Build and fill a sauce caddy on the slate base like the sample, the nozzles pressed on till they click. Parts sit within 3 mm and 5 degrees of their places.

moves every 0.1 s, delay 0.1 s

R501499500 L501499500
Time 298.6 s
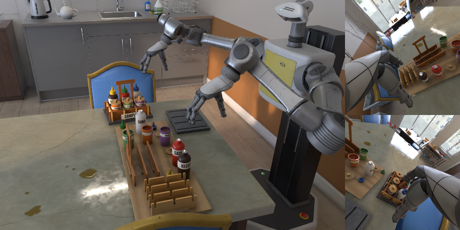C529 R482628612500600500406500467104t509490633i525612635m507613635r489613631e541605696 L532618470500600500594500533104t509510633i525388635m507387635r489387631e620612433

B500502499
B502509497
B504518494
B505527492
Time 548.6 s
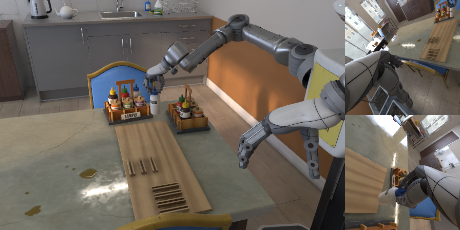C529 R486641582506597524402500522022t515531634i527570636m506568635r489546560e584572608 L552584360500600500594500465104t509510633i525388635m507387635r489387631e633588311

R517490523501520500500t501520494
R517489522500519500500t501520494
R517490521500519499500t501520494
R518490521500519499500t501520494m501494497
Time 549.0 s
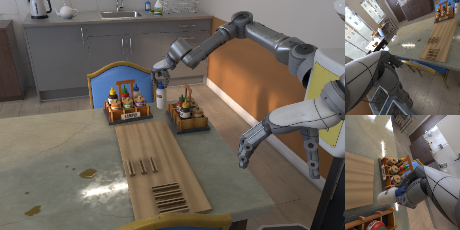C529 R493637591512597521412501548022t515531634i527570636m506568635r489546560e588569609 L552584360500600500594500465104t509510633i525388635m507387635r489387631e633588311

R519490520501520500500t501520494
R520490518501520500500t501520494
R521490517500519499500t501520494i497487496
R522490516500519499500t501520494
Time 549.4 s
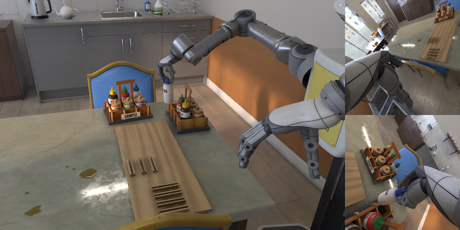C529 R501634598517597517427500568022t515531634i527570636m507569634r489546560e591567610 L552584360500600500594500465104t509510633i525388635m507387635r489387631e633588311

R522491514501519499500t501520494
R521495511501517500500t501520494
R519500509500514500500t501520494
R514509506500510499500t501520494m499494498
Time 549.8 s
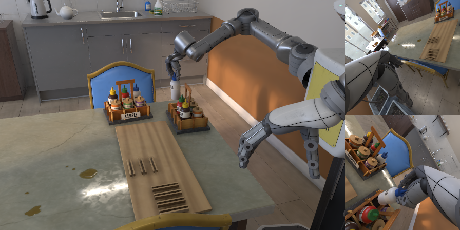C529 R510633602520597513446500584022t515531634i526570636m507569634r489546560e594566611 L552584360500600500594500465104t509510633i525388635m507387635r489387631e633588311

R509517503500506499500t501520494
R504520501t501520494e494504498
R502517500500501500500t501520494
R502509500t501520494
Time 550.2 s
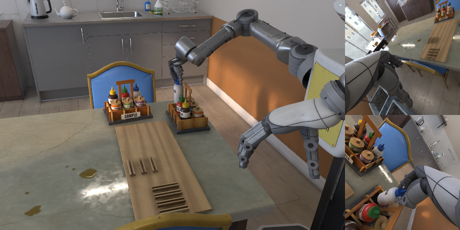C529 R512640603522597512451501587022t515531634i526570636m506569634r489546560e593568611 L552584360500600500594500465104t509510633i525388635m507387635r489387631e633588311

R502503500t501520494
Rt501520494
Rt501520494
Rt501520494
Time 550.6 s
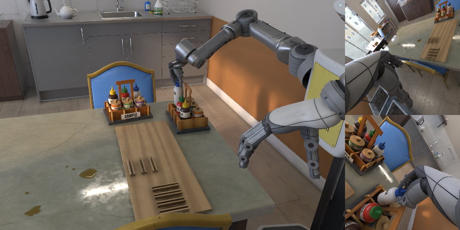C529 R512642603522597512451501587022t515531634i526570636m506569635r489546560e593568611 L552584360500600500594500465104t509510633i525388635m507387635r489387631e633588311

Rt501520494
Rt501520494
Rt501520494
R502499500500500501500t501520494
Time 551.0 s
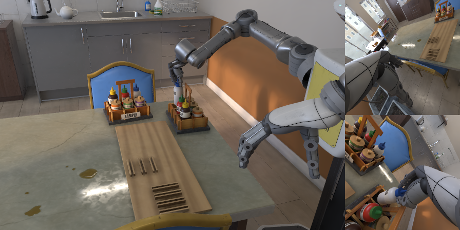C529 R512642603522597512451501587022t515531634i526570636m506569634r489546560e593568611 L552584360500600500594500465104t509510633i525388635m507387635r489387631e633588311

R502499501499500502500t501520494
R502500501499500503500t501520494
R502500501499500504500t501520494
R502500500499500503500t501520494
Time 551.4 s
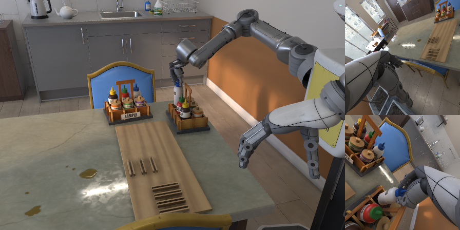C529 R512642603518598511451499587022t515531634i526570636m506569635r489546560e595568612 L552584360500600500594500465104t509510633i525388635m507387635r489387631e633588311

R502499500499500502500t501520494
R501501500t501520494
R501505500t501520494
R501509500t501520494
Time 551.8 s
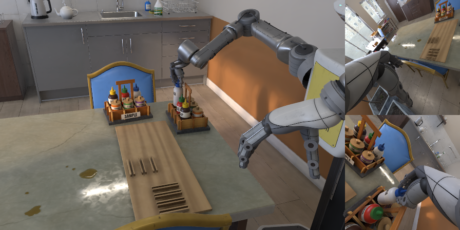C529 R512644603516598510451499587022t515531634i526570636m506569634r489546560e596568612 L552584360500600500594500465104t509510633i525388635m507387635r489387631e633588311

R501512500t501520494
R501515500t500520494
R501518500t500520494
R501517500t500520494
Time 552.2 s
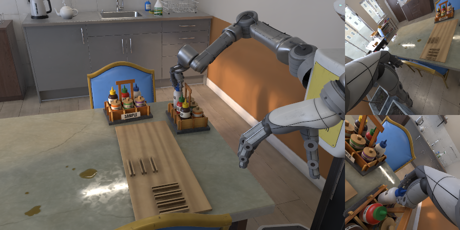C529 R512651604516598510451499587022t515531634i526570636m506569634r489546560e594571612 L552584360500600500594500465104t509510633i525388635m507387635r489387631e633588311

R501514500t500520494
R502509500t500520494
Rt500520494
R501499499t500520494
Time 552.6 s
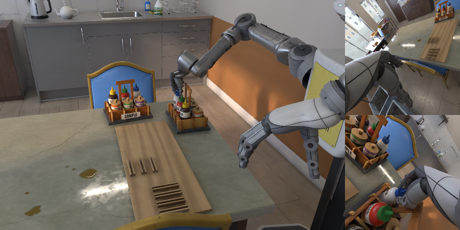C529 R512655604516598510451499587022t515531634i526570636m506569634r489546560e593572612 L552584360500600500594500465104t509510633i525388635m507387635r489387631e633588311

Rt500520494
Rt500520494i498486496
Rt500520494
Rt500520494m501495499
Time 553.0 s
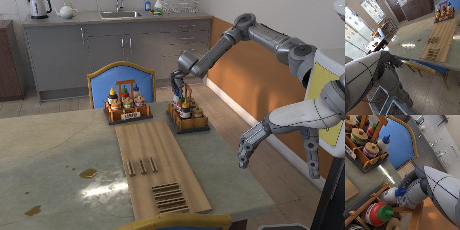C529 R512655603516598510451499587022t515532634i526570636m506569634r489546560e593573612 L552584360500600500594500465104t509510633i525388635m507387635r489387631e633588311

Rt500519494i497486495
R500499500t500519494
R499501499t500519494m500494498
R499502499t500519494
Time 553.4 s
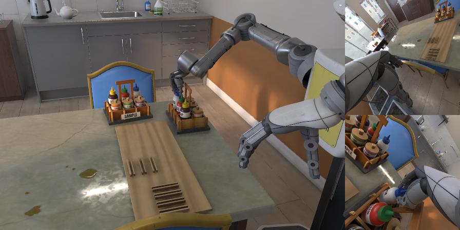C529 R512656603516598510451499587022t515531634i526570636m507569635r489546560e593573612 L552584360500600500594500465104t509510633i525388635m507387635r489387631e633588311

R500502500t500519494
R501501500t500519494
R502500500t500520494
Rt500520494
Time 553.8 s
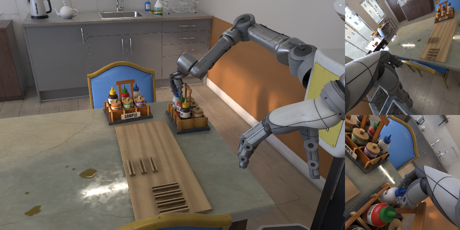C529 R512656603516598510451499587022t515531634i526570636m507569635r489546560e592573612 L552584360500600500594500465104t509510633i525388635m507387635r489387631e633588311

Rt500520494
Rt500520494
R501499500t500520494
R501497500t500520494
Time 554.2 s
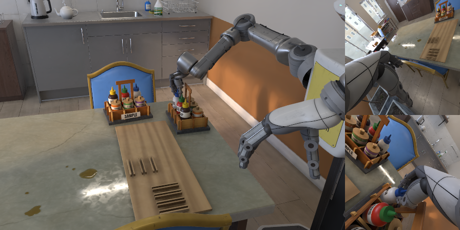C529 R512656603516598510451499587022t515531634i526570636m507569635r489546560e592573612 L552584360500600500594500465104t509510633i525388635m507387635r489387631e633588311

R502497502t500520494
R504497503t500520494
R504499502t500520494
R502501500t500520494
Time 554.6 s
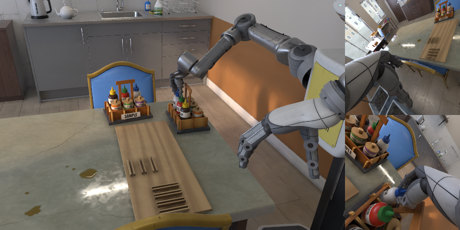C529 R513656604516598510451499587022t515531634i526570636m507569635r489546560e593573612 L552584360500600500594500465104t509510633i525388635m507387635r489387631e633588311

R501502500t500520494
Rt500520494
Rt500520494
Rt500520494
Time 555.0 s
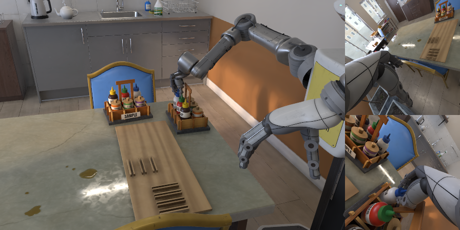C529 R513656604516598510451499587022t515531634i526570636m507569635r489546560e593573612 L552584360500600500594500465104t509510633i525388635m507387635r489387631e633588311

Rt500518495i498488496m500495498
R501500500t500508498i499494499m500498499
R501499500t500499500i500501500m500501500
R501498500
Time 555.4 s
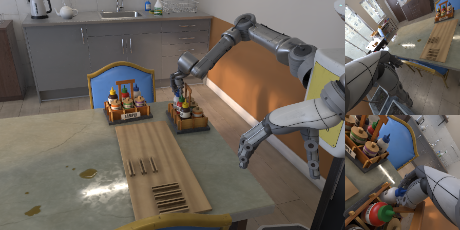C529 R513656604516598510451499587024t515530634i526571636m507570635r489546560e593573612 L552584360500600500594500465104t509510633i525388635m507387635r489387631e633588311

R501497501
R501493500t500499500i500501500m500501500
R501488500t500499500i500502500m500502500
R500480500t499495500i500506500m500506500r500499502
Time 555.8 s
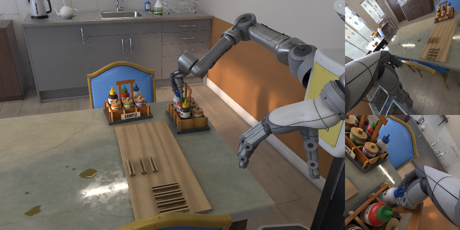C529 R513654604516598510451499587027t515528634i526572636m507571635r489546560e594572612 L552584360500600500594500465104t509510633i525388635m507387635r489387631e633588311

R499472500t499493500i500507500m500508500r500499505
R496468504500499500500t499495500r500499506
R491470511500497500500r500499506e503488499
R484474522500494500500r500499505
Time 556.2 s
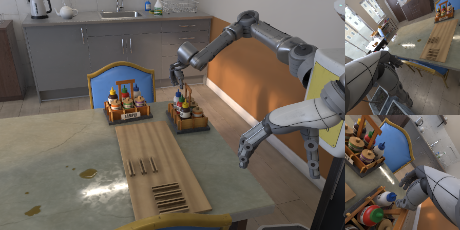C529 R510641607516598510448499586040t514523634i526579636m507579635r489544567e596568612 L552584360500600500594500465104t509510633i525388635m507387635r489387631e633588311

R480479533500492500500i499500499r500499505
R489481539500490501500
R503480542500487501500
R521478540500486501500
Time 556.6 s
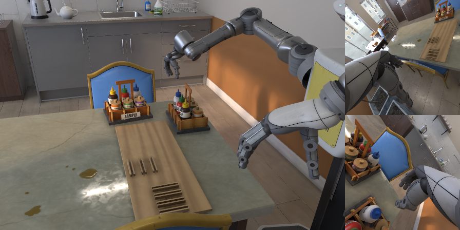C529 R507633624514598512435500576040t514522634i525579635m507579635r489544571e602565614 L552584360500600500594500465104t509510633i525388635m507387635r489387631e632588311

R534477535500487501500
R541480527500488501500
R542483521500488500500
R537488515500490500500
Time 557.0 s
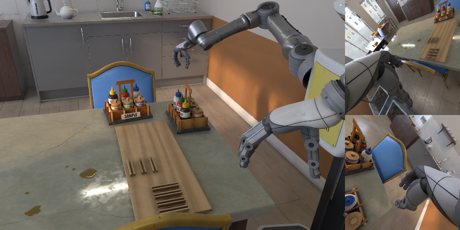C529 R522626633512598515424499565040t514522634i525579635m507579635r489544571e624558616 L553584360500600500594500465104t509510633i525388635m507387635r489387631e633588311

R530494511500492500500
R523499507500494500500
R516501505500496500500
R510501503
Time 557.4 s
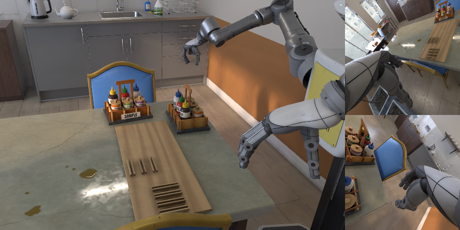C529 R532625636510598516418499557040t514522634i525579635m507579635r489544571e635554615 L552584360500600500594500465104t509510633i525388635m507387635r489387631e632588311

R505500502499499500500
hold
R501499500500500500500
R501499499
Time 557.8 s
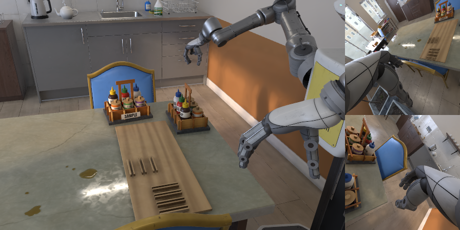C529 R533625637510598516418499557040t514522634i525579635m507579635r489544571e636554615 L552584360500600500594500465104t509510633i525388635m507387635r489387631e632588311

hold
hold
hold
hold
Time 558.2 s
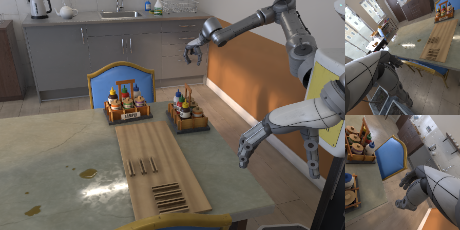C529 R533625637510598516418499557040t514522634i525579635m507579635r489544571e636554615 L552584360500600500594500465104t509510633i525388635m507387635r489387631e632588311

hold
hold
hold
hold
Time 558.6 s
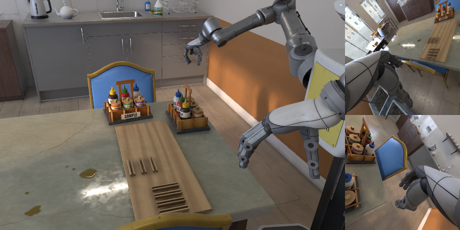C529 R533625637510598516418499557040t514522634i525579635m507579635r489544571e636554615 L552584360500600500594500465104t509510633i525388635m507387635r489387631e632588311

hold
hold
hold
hold
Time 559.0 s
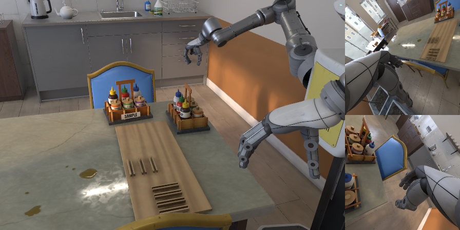C529 R533625637510598516418499557040t514522634i525579635m507579635r489544571e636554615 L552584360500600500594500465104t509510633i525388635m507387635r489387631e632588311

hold
hold
hold
hold
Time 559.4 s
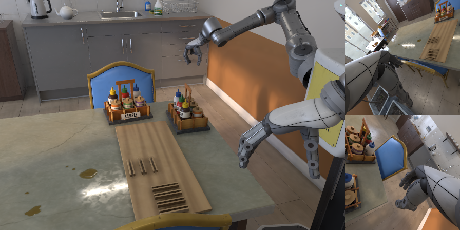C529 R533625637510598516418499557040t514522634i525579635m507579635r489544571e636554615 L552584360500600500594500465104t509510633i525388635m507387635r489387631e632588311

done
